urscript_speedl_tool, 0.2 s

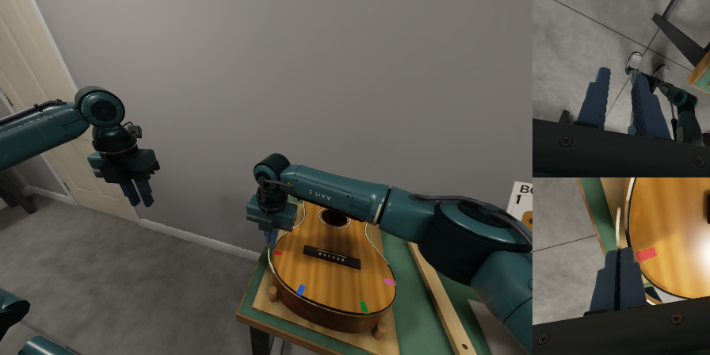R 13 429 352, 0 100 0, 93 0 -35, 2. L -285 303 361, 1 100 -1, 100 -1 -9, 22. Base. Camera 560, 0 56 83, 100 0 0

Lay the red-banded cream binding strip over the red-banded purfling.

speedl(in_tool([0.003, 0.010, 0.031, 0.00, 0.00, 0.02]), a=5) # right
rq_move(255) # right
speedl(in_tool([0.000, 0.000, 0.000, 0.00, 0.00, 0.00]), a=5) # left
rq_move(204) # left
set_base([0.000, 0.000, 0.00])
